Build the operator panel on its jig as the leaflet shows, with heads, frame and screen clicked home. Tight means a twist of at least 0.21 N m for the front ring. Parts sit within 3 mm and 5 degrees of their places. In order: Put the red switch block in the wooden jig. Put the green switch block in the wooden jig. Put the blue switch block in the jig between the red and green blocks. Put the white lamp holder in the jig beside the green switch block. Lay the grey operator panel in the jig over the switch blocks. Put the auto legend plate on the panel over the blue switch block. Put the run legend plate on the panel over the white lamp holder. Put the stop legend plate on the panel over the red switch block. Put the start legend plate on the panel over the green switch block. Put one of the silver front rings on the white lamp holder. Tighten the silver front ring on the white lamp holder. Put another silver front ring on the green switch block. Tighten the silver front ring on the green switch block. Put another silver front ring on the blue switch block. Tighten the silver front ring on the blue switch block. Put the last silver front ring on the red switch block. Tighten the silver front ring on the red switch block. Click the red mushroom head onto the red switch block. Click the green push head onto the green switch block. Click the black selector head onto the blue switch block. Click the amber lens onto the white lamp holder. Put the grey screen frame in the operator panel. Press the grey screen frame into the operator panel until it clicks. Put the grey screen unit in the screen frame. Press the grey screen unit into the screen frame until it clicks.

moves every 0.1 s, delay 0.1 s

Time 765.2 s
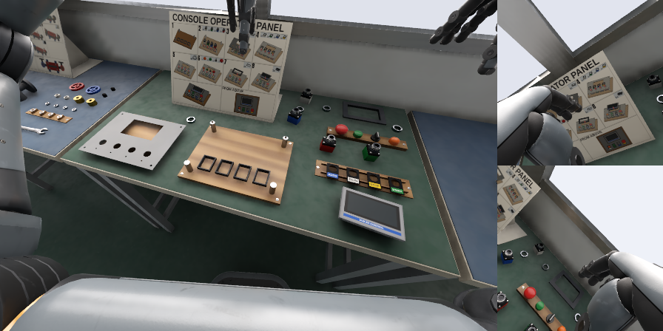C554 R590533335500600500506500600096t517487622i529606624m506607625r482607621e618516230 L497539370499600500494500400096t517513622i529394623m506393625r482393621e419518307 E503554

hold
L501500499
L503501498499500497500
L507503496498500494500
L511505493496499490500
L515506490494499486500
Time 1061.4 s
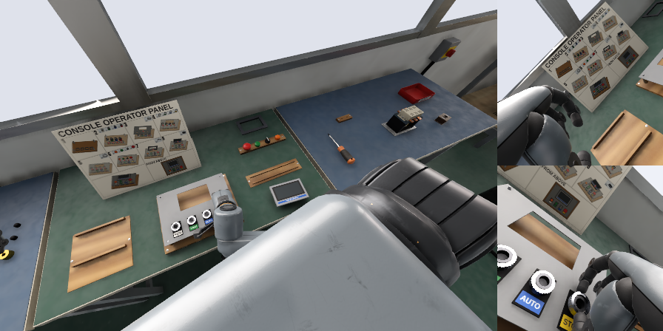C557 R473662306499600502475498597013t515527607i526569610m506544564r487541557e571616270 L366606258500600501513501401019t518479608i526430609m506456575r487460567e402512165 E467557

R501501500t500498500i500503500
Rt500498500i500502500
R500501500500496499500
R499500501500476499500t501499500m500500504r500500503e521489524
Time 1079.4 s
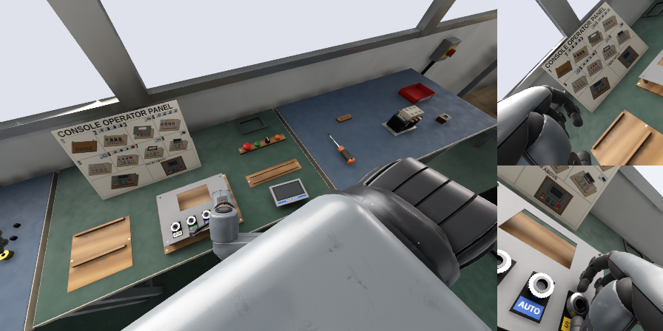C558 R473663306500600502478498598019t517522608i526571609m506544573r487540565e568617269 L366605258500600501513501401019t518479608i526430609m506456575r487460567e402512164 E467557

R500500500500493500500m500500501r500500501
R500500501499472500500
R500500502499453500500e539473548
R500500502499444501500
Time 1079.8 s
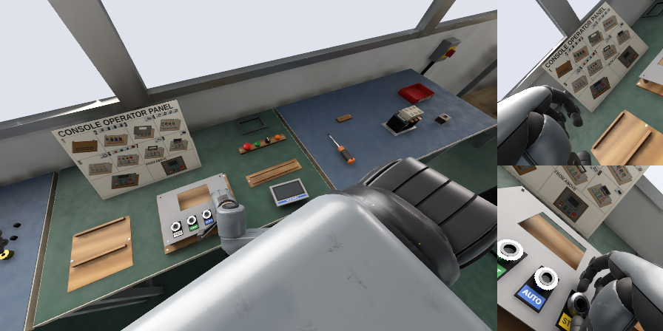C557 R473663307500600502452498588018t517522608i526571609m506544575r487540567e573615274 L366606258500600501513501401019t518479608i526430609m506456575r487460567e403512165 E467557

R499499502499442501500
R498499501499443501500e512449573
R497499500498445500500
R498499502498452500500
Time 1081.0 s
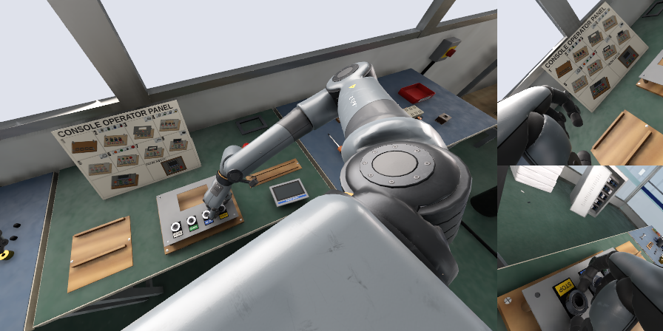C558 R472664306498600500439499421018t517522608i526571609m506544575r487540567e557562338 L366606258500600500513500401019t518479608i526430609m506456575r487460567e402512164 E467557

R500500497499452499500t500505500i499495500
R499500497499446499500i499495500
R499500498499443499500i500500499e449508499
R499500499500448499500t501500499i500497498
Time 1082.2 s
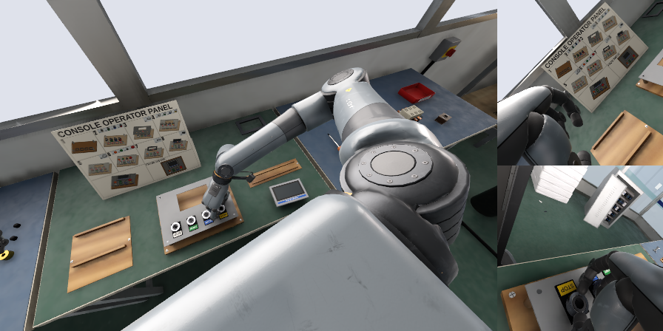C558 R472664306500600499439499421011t515528607i526566609m506544569r487540561e554565338 L366606258500600501513501401019t518479608i526430609m506456575r487460567e402512165 E467557

R502499500499535501500t504514494m500500497r500501497e542523479
R502499499500533501500i499484492m500500497
R502500499501536501500t504512495i499486493
R502500499501540501500t504511495i499487494m500501498r500501499
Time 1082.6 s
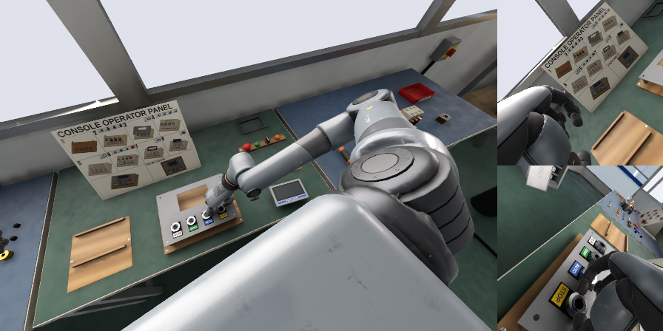C558 R471663306499600499407499463011t516527608i526566609m506544565r487541557e570572330 L366606258500600500513500401019t518479608i526430609m506456575r487460567e402512164 E467557

R502500498501542501500t503510495i499489494
R502501498501548500500t503509496i499489495r500501499
R502501498501555500500t503508497i499490495
R502501498501557500500t504508497i499491495
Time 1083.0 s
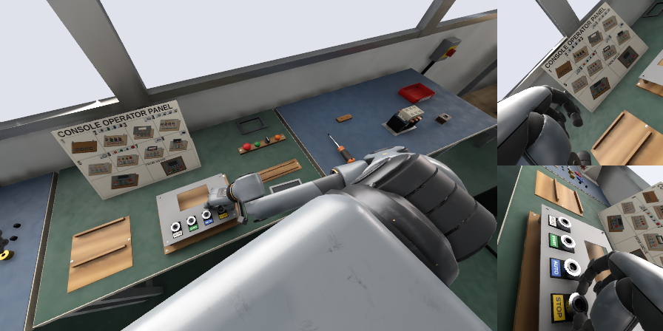C558 R472663306498600500404498529012t515527607i526565609m506545563r486542556e583593307 L366605258500600501513500401019t518479608i526430609m506456575r487460567e402512164 E467557

R502501497501558500500t503506498i500493497
R501501497502559500500t501502499i500497499e465539432
R501501497502551500500t499499500i500501500
R500501498501513500500t500498500i500501500
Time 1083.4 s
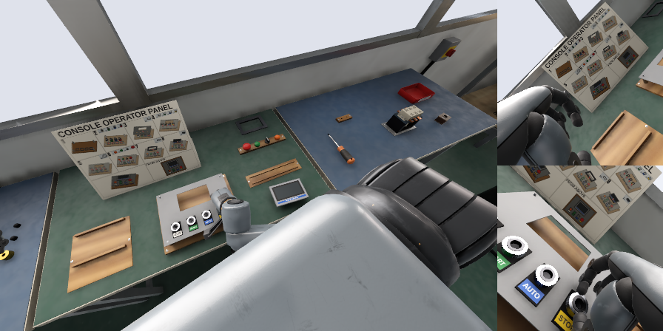C558 R472663307499600501459498591012t515527607i526566610m506545563r486543556e576613276 L366606258500600501513501401019t518479608i526430609m506456575r487460567e402512165 E467557

R499501500500472499500t500497501i500502500
R500500502500453500500t500497501i500502500e533473551
R501500503500450501500t502503500i500499499m500499511r500498511
R500499502499449500500t502505500
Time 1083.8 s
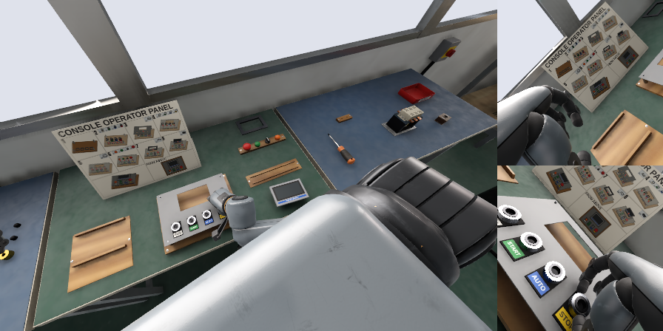C558 R472663306499600502427498568016t515524608i526569610m506545564r486542557e579610281 L366606258500600501513501401019t518479608i526430609m506456575r487460567e402512165 E467557

R498499500499453500500m500500509r500499508e507457564
R498499500499470501500t501501499i500496498
Rt501508497i499490496m500500498r500500498
Rt502516493i499484492r500500497
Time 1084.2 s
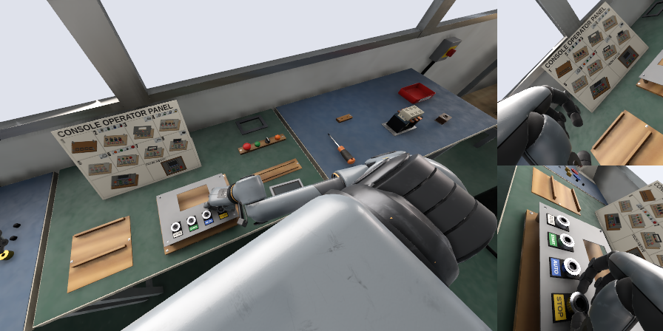C558 R472663306498600501402498521012t517526608i526567608m506544575r487540567e585594304 L366606258500600500513500401019t518479608i526430609m506456575r487460567e402512164 E467557

Rt503518492i499484492m500500497r500500497
Rt503519492i499483491m500500497r500500497
Rm500500497r500500497
R500500500500502500500t503522489i498479488m500500497r500500497
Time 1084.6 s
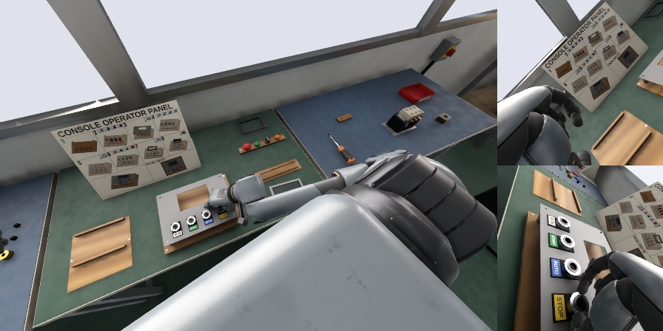C558 R472663306497600501402497521012t517527608i526567609m506544571r487541563e584594305 L366605258500600501513501401019t518479608i526430609m506456575r487460567e402512164 E467557

R500500500500505500500t503523489i498478488m500500497r500500497
R501500499500512500500t504524488m500500497
R501500499500521500500i498478487m500500497r500501497
R501501499500529499500m500500497
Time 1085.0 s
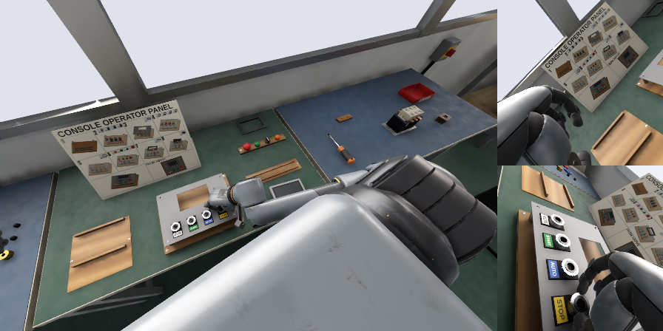C558 R472663306497600501404497530011t515528608i526567609m506544567r487541559e585596302 L366605258500600501513501401019t518479608i526430609m506456575r487460567e402512164 E467557

R501501499501535499500
R502501499501538500500m500501498r500501499
R502501499501538500500e479525456
R501501499501539499500
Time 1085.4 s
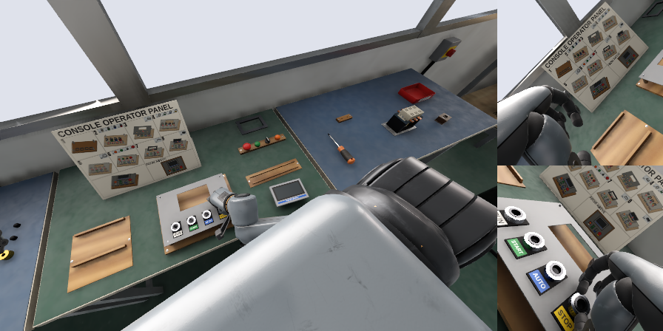C558 R472663306498600501430498571011t513528608i526567609m506544564r487542557e581609282 L366605258500600501513501401019t518479608i526430609m506456575r487460567e402512165 E467557

R501501499501539499500
R502501499501530500500
R502501500500514500500
hold
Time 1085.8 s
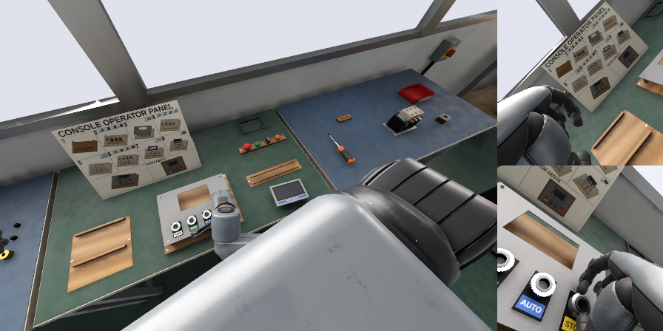C558 R473663306499600503476497597011t511529608i526566609m506545563r486542557e569617267 L366606258500600501513501401019t518479608i526430609m506456575r487460567e402512165 E467557

Rt511523488
R502501500500500499500
hold
hold
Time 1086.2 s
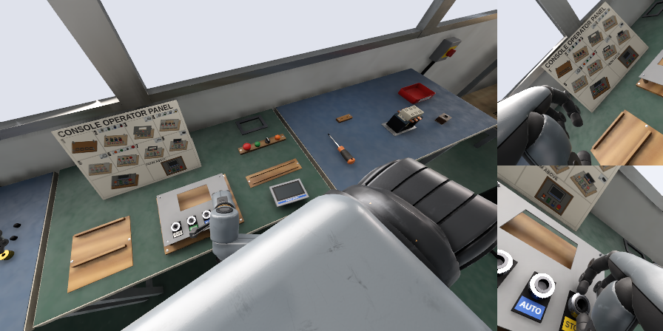C558 R472663306499600502478498598010t511529608i526566609m506545563r486542557e568617266 L366606258500600501513501401019t518479608i526430609m506456575r487460567e402512164 E467557

Rt506512495i499488495
Rt500500499i500499500
Rt500499500i500501500
Rt500498500i500502500
Rt500497501i500502500
Rt500496501i500502500
Rt500497500i500503500
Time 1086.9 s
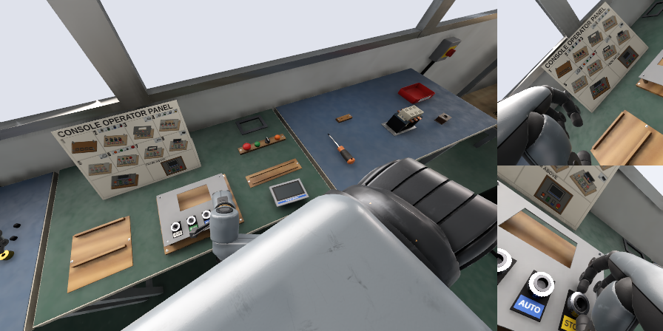C558 R473663306500600502478498598013t511527608i526569609m506545563r486542557e568617266 L366606258500600501513501401019t518479608i526430609m506456575r487460567e402512165 E467557

hold
Rt502499500i500501500m500499503r500499502
Rt504499500m500499507r500499505
Rt504499500i500499500m500498507r500498506
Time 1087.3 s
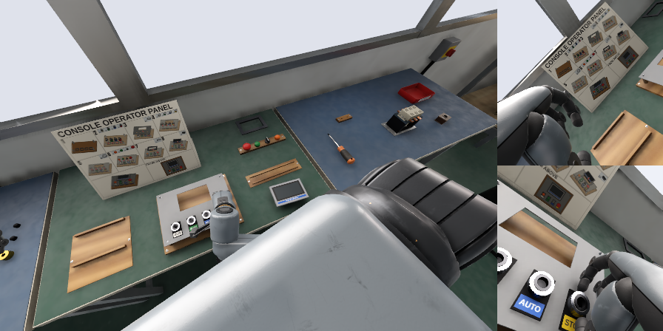C558 R473663306500600502478498598018t512524608i526572609m506545564r487542557e568617266 L366606258500600501513501401019t518479608i526430609m506456575r487460567e402512165 E467557

Rt504499500m500500506r500499506
Rm500500505r500499505
hold
Rr500500502
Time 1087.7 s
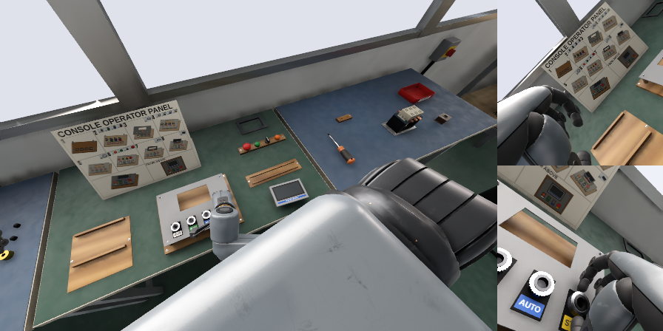C558 R473663306500600502478498598018t516522608i526571609m506543572r487540564e568617266 L366606258500600501513501401019t518479608i526430609m506456575r487460567e402512164 E467557

R500499500500491500500e509496511
R500499501500475500500
R500499502499465500500
R500499501499461501500e530477542
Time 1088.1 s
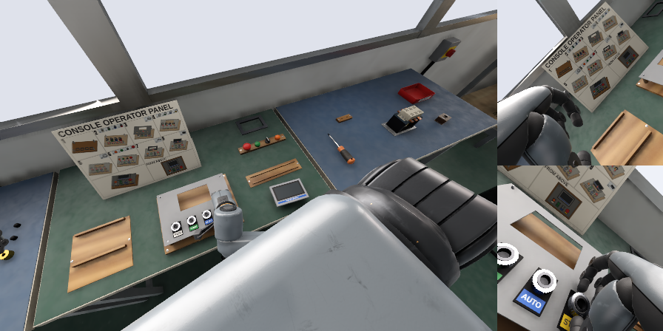C558 R473663306500600503462498593018t517522608i526571609m506543574r487540567e573615271 L366606258500600501513501401019t518479608i526430609m506456575r487460567e402512165 E467557

R499500501499460501500t500505500i499495500
R499500501499460500500
R499500501499469500500i499494500
R500500500499485501500t500498499i500499499
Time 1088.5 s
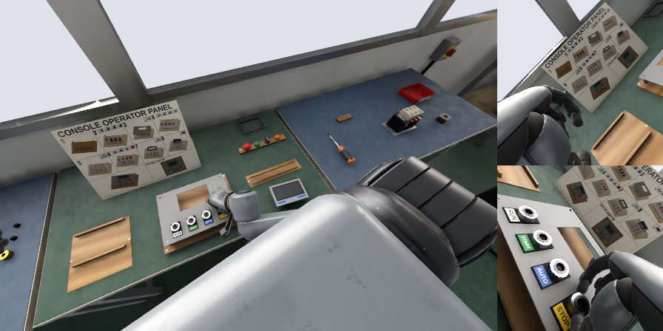C558 R472663306499600502417498556014t517525608i526567610m506543574r487540567e583605290 L366605258500600501513501401019t518479608i526430609m506456575r487460567e402512164 E467557

Rt501505497i500493496m500500499r500500499
Rt502513495i499487493m500500497r500500497
R501500500500500500500t502517494i499483491
R501500500500501500500t503520492i499480488m500500497r500500497
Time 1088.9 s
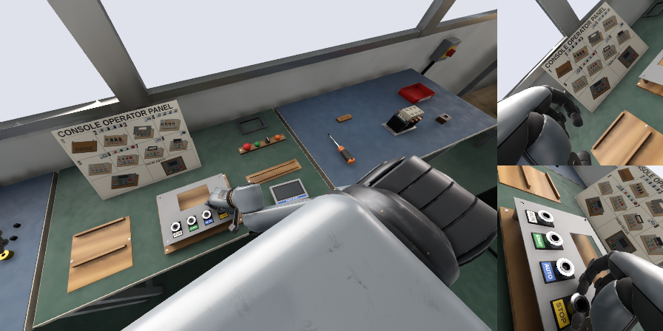C558 R472663306498600501410498544012t517526607i526566609m506543574r487540566e584601294 L366606258500600501513501401019t518479608i526430609m506456575r487460567e402512164 E467557

R501500500500504500500t503521491i498479487m500500497r500500497
R501500500500510500500i498478487m500500497r500500497
R501500500501517500500m500500497r500500497e495513480
R501500500501523500500t505522490i498476486m500500497r500500497
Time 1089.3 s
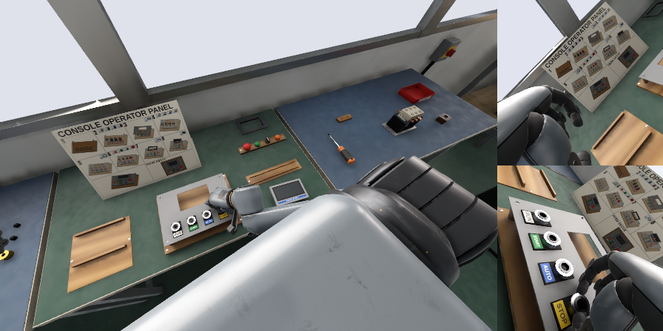C558 R472663306498600501414498551011t515527607i526566609m506543569r487540561e584603291 L366606258500600501513501401019t518479608i526430609m506456575r487460567e402512164 E467557

R502501500500527500500m500500497
R502501500500530500500t508522489m500500497r500501498
R503501500501530499500m500501498
R503501500501531499500e477516470
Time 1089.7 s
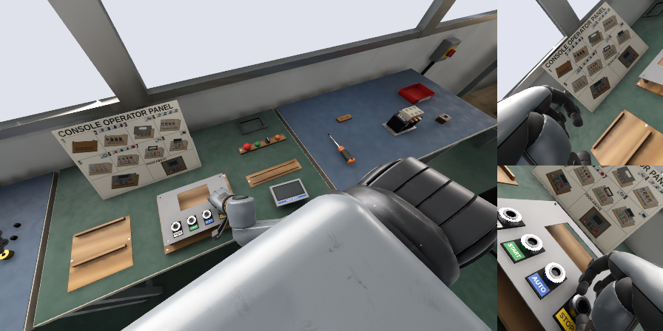C558 R472663306498600501439498579010t511528607i526566610m506543565r487540558e579611278 L366606258500600501513501401019t518479608i526430609m506456575r487460567e402512165 E467557

R504501500500531500500t511522489i498477485m500501499r500501499
R504501500500525500500
R505502502501513499500
R506502502
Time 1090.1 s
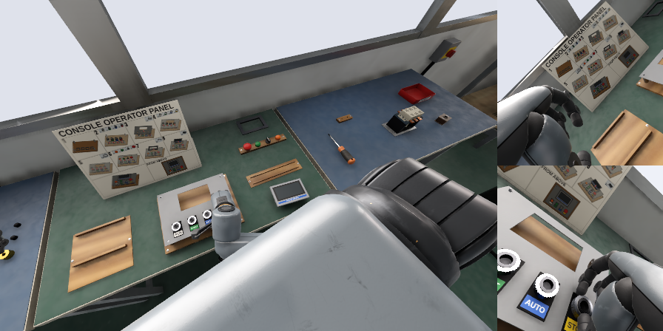C557 R472663306499600502475498597010t510529607i526566610m506545564r487542557e569617267 L366606258500600501513501401019t518479608i526430609m506456575r487460567e403512165 E467557

hold
Rt513520490r500501499
Rt507511496i499487493
Rt499500500i500499500r500499500
Rt500499500i500501500r500499501
